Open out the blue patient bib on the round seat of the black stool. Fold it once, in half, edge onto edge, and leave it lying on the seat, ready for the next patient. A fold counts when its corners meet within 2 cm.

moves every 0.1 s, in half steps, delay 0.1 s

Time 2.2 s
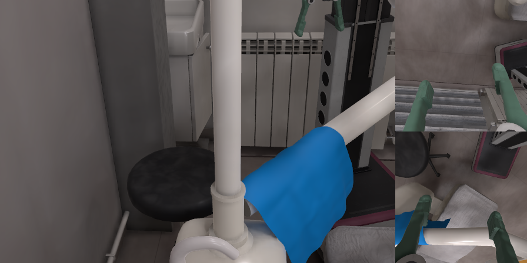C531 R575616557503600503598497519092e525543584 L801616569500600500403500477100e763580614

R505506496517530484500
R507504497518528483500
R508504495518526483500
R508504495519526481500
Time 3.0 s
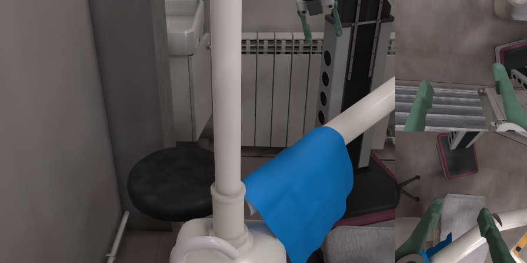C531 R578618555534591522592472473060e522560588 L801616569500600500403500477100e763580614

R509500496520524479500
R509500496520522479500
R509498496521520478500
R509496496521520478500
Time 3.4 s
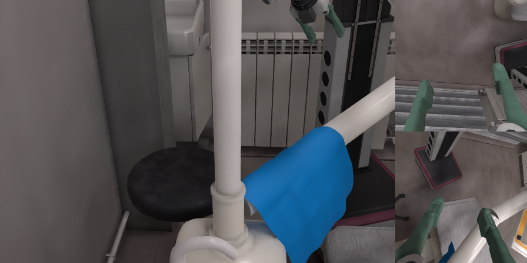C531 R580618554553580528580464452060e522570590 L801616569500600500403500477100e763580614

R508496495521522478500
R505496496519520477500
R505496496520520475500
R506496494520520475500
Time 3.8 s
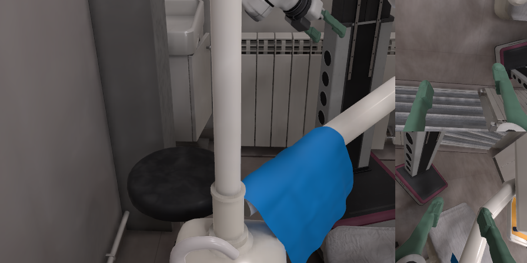C531 R581617553571564530564460434060e523579593 L801616569500600500403500477100e763580614

R506496494520518475500
R503494495520518475500
R501494494520518475500
R501496494520518475500
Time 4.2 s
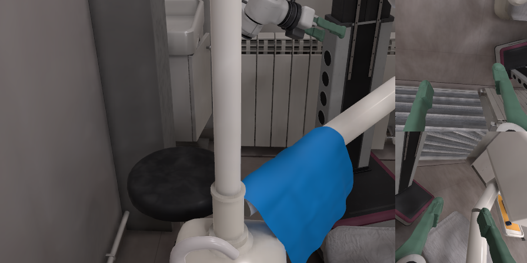C531 R582616551586544527545461420060e525587596 L801616569500600500403500477100e763580614

R500496493520518475500
R497496493521518473500
R497496493520516472500
R495496492519516474500
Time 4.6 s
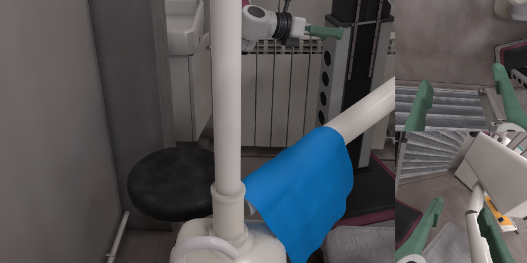C531 R582615550596522519526468409060e529595599 L801616569500600500403500477100e763580614

R495496492520518475500
R494496491521518473500
R492496490521516473500
R491498492520516475500
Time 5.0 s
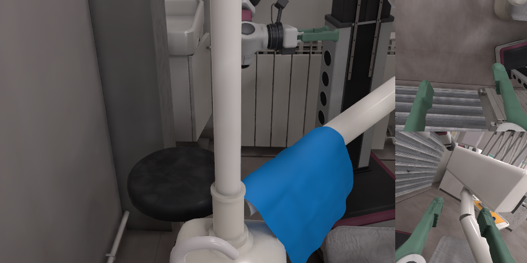C531 R581614548600499508507479402060e533602602 L801616569500600500403500477100e763580614

R491498492520516475500
R487498490521516473500
R487498490521516473500
R486498489521516473500
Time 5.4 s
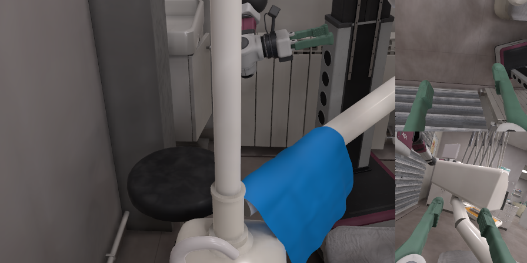C531 R579613546598479494492495400060e537608606 L801616569500600500403500477100e763580614

R484496488523514474500
R483496485523514474500
R482496484523514474500
R480494483523514474500
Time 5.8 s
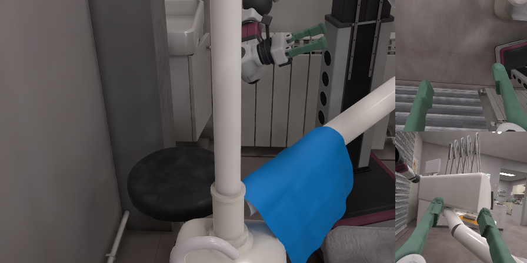C531 R575613543590462478482515403060e541612610 L801616569500600500403500477100e763580614

R477492481524512473500
R473492479524512473500
R473490476523512474500
R470488472522512471500
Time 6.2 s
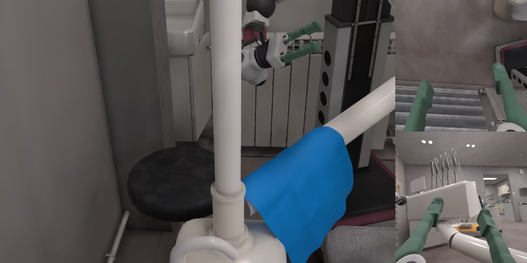C531 R570611539578451461479537410060e543614613 L801616569500600500403500477100e763580614

R467488470522512471500
R463488468522510471500
R461488464522510471500
R458488462522510471500
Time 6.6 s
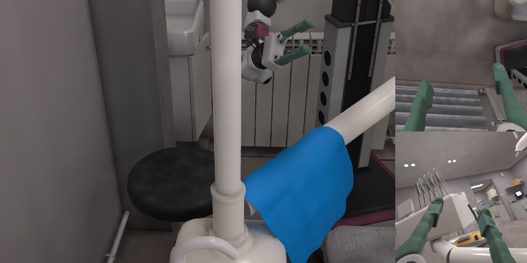C531 R562608532563443446482556419060e544615615 L801616569500600500403500477100e763580614

R456490461522510471500
R453492459522512471500
R449496457522512469500
R447500456522512469500
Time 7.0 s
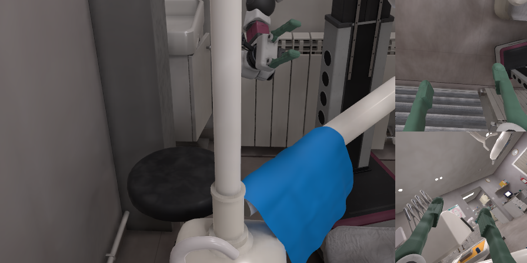C531 R552606523545442432490572431060e543614615 L801616569500600500403500477100e763580614

R446500455519512469500
R444504454519512469500
R441510454521512470500
R441512454521512470500
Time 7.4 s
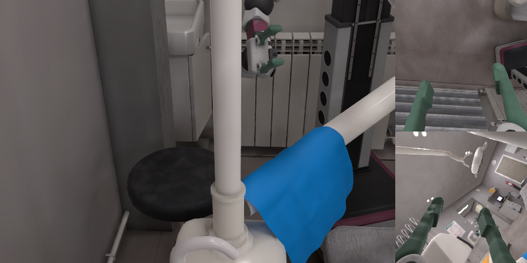C531 R540606513526445421504583444060e542613612 L801616569500600500403500477100e763580614

R443516455519512469500
R445520456519512469500
R444522458521512470500
R450522462518512471500
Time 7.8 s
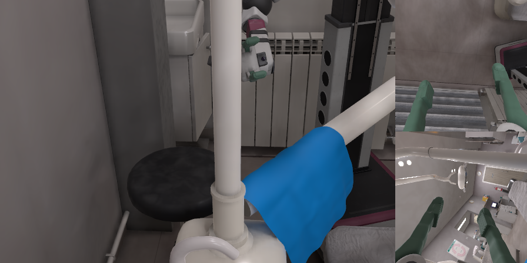C531 R528610504507453412520587455060e540611607 L801616569500600500403500477100e763580614

R470516477512508481500
hold
hold
hold
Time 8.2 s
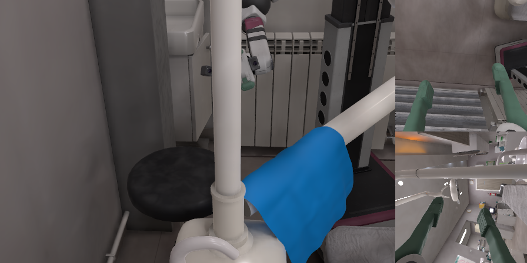C531 R521613498496461408530587462060e538610604 L801616569500600500403500477100e763580614

hold
R500504500 L500504500
R500512500e497512501 L500512500e500512500
R500520500e497522501 L500520500e500522500
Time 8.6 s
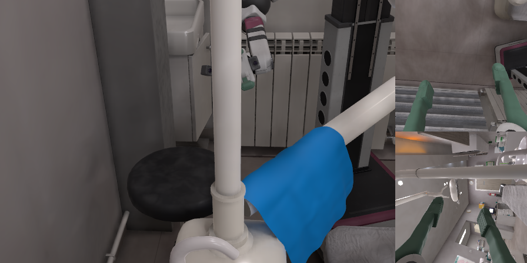C531 R521614499496461408530587462060e539610604 L801616569500600500403500477100e763580614

R500528500e497528501 L500526500e500528500
R500534500e500534500 L500534500e500534500
R500542500e504542498 L500542500e499540502
R500548500e508548495 L500550500e499544502
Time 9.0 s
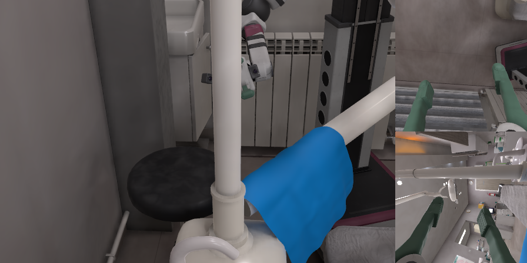C531 R521620499496461408530587462060e538616604 L801622569500600500403500477100e763586614

R500546500e505546496 L500548500e499544502
R500540500e500540500 L500540500e500540500
R500538500e498538499 L500536500e500538500
R500538500e500538500 L500536500e500538500
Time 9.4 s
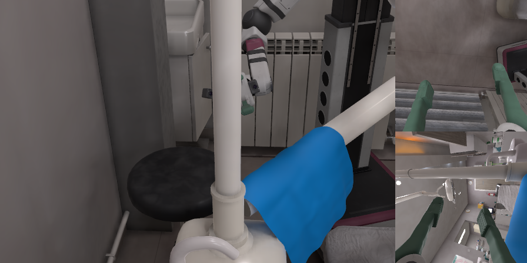C531 R521630498496461408530587462060e539626604 L801633569500600500403500477100e763596615

R500540500e501540498 L500540500e500540500
R500538500e500538500 L500538500e500538500
R500536500e497536501 L500536500e500538500
R500538500e500538500 L500538500e500538500
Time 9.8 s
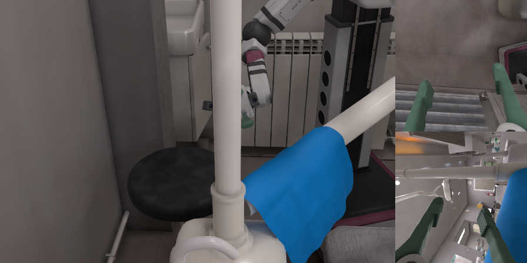C531 R521639498496461408530587462060e540635604 L801642569500600500403500477100e763604615

R499540502e500540500 L500538500e500538500
R500538500e500538500 L500538500e500538500
R500536500e498538499 L500536500e502538501
R500536500e497538501 L500536500e502538501
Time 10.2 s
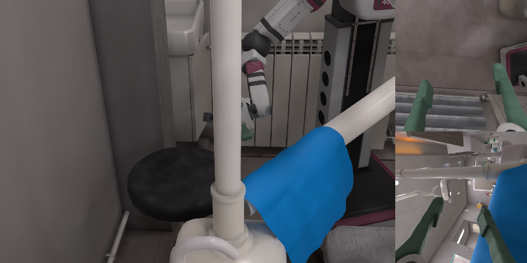C531 R521647499496461408530587462060e540643604 L801650569500600500403500477100e763613614

R500540500e500540500 L500540500e500540500
R500540500e500540500 L500540500e500540500
R500542500e500540500 L500542500e500540500
R500540500e498538499 L500538500e502540501
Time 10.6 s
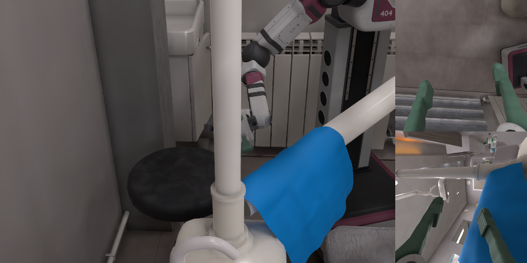C531 R521656498496461408530587462060e539652604 L801659569500600500403500477100e763622614

R500538500e498540499 L499538502e502540501
R500540500e498540499 L500540500e500540500
R497544501e501542498 L500544500e500542500
R498542499e500540500 L500540500e500540500
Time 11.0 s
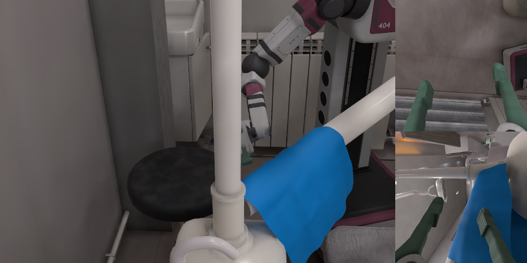C531 R521665498496461408530587462060e539661604 L801668569500600500403500477100e763631615

R500540500e499540502 L500540500e500540500
R502538501e499538502 L500538500e500540500
R500538500e499538502 L500540500e500540500
R500540500e500540500 L500540500e500540500
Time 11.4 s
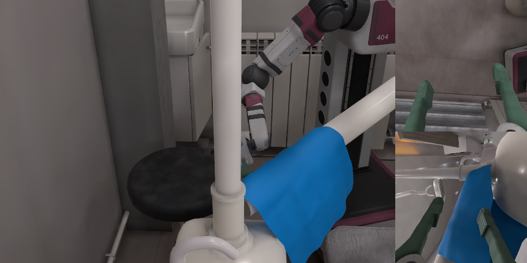C531 R521674499496461408530587462060e539671604 L801677569500600500403500477100e763640615

R500540500e500540500 L500540500e500540500
R500536500e496536502 L500534500e500538500
R500528500e490530505 L500528500e503534499
R499520502e492520505 L500518500e503524499
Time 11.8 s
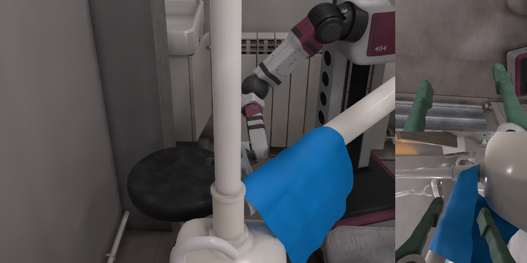C531 R521683498496461408530587462060e539679604 L801686569500600500403500477100e763649615

R500510500e497510501 L500510500
hold
hold
hold
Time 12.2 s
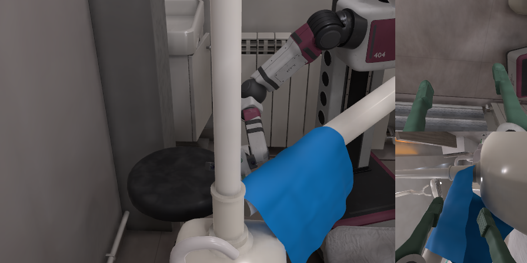C531 R521686498496461408530587462060e538682604 L801688569500600500403500477100e763652614

hold
hold
R509498489501500498500
R516496477503500495500
R523492463504500493500
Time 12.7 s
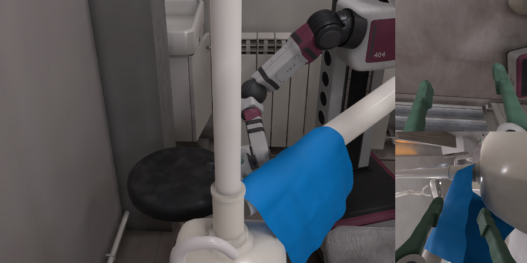C531 R522685497496462408531587462060e538682604 L801688569500600500403500477100e763652614

R525488452505502491500
R522484445
R513482445502500497500
R504482448
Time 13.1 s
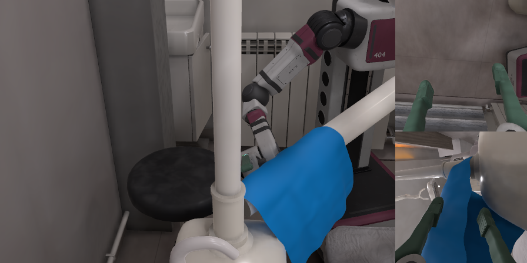C531 R527682486493464407535586464060e539682597 L801688569500600500403500477100e763652614

R497484456
R493488470
R493492481
hold
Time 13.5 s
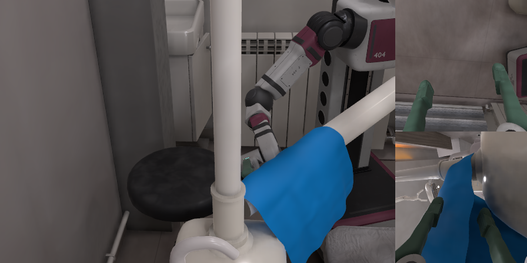C531 R527679477493464407536586464060e541682589 L801688569500600500403500477100e763652614

hold
R500500500500500500460
R500500500500500500460
R500500500500500500460
hold
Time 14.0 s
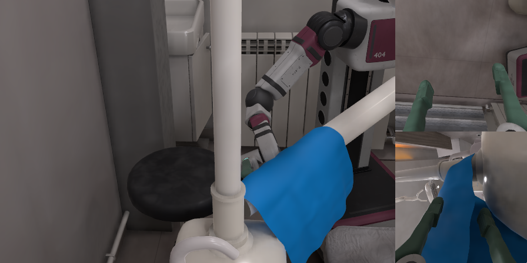C531 R526679477493465407536587465059e541682587 L801688569500600500403500477100e763652614

R500500500500500500460
R500500500500500500460
R500500500500500500460
hold
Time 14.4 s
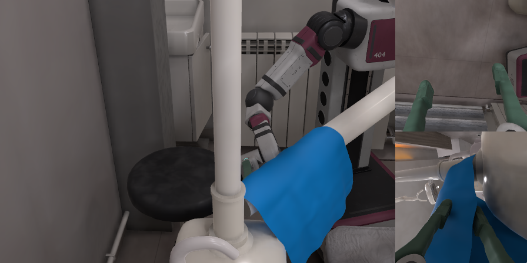C531 R526679477493465407535587465028e541682587 L801688569500600500403500477100e763652614

hold
hold
hold
hold
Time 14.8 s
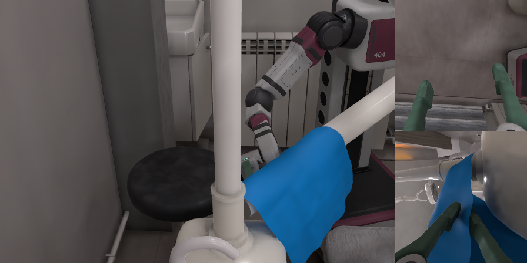C531 R526679477493465407535587465002e541682587 L801688569500600500403500477100e763652614

hold
hold
hold
hold
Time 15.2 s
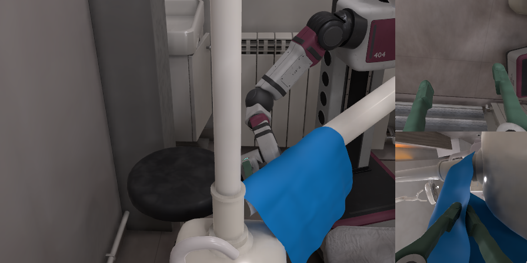C531 R526679477493465407536587465001e541682587 L801688569500600500403500477100e763652614

hold
hold
R487502513504502505500
R474504531508504510500
R461504549515506514500
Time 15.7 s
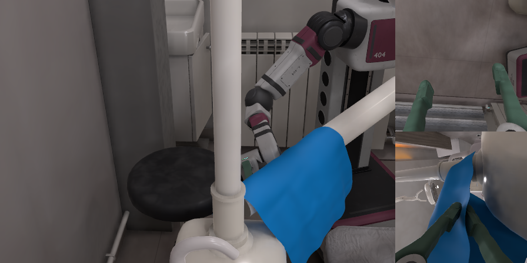C531 R525679478493466406534588466001e540681589 L801689569500600500403500477100e763652614

R450504558519510519500
R447506563521510520500
R447506563523510519500
R444506564523510519500
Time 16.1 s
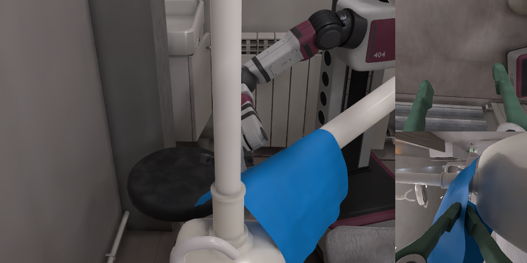C531 R515680490491478403520595476001e528667600 L801688569500600500403500477100e763652614

R444506564522512518500
R444506564523512516500
R446506561523512516500
R455506550518510513500
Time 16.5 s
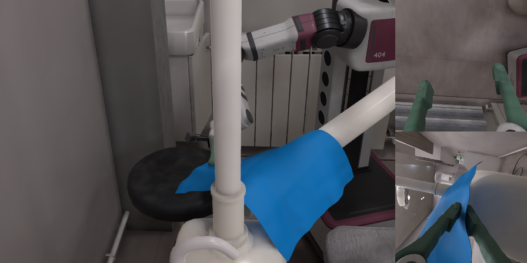C531 R503682505484494401505600493001e520646607 L801688569500600500403500477100e763652614

R469504535513508510500
R482502517506506506500
hold
hold
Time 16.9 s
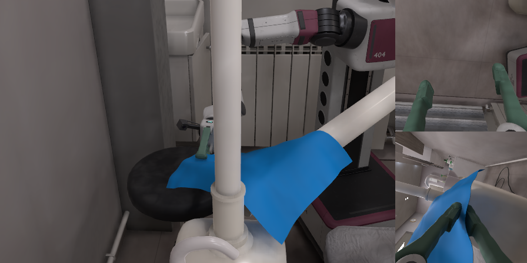C531 R496683513479503402497600503001e519635607 L801688569500600500403500477100e763652614

R500498500500500500500
hold
R500500500
hold
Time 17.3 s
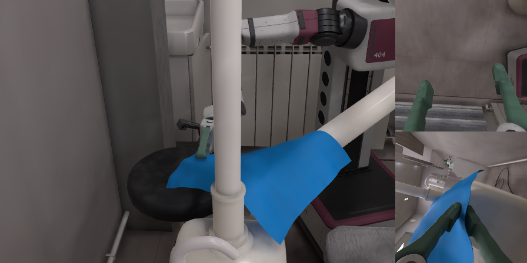C531 R496683513479503402497600503001e519635607 L801688569500600500403500477100e763652614

hold
hold
R491504518502502501500
R483512539504504505500
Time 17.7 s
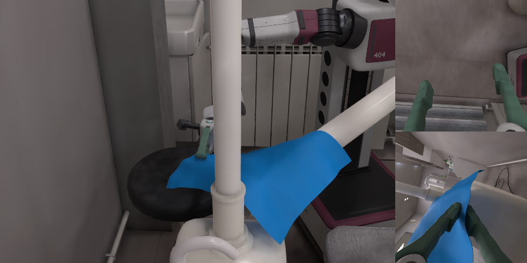C531 R495683513478503402497600503001e519635607 L801688569500600500403500477100e763652614

R475522560507504507500
R467528576510504506500
R464530581510504506500
R464532581510504506500
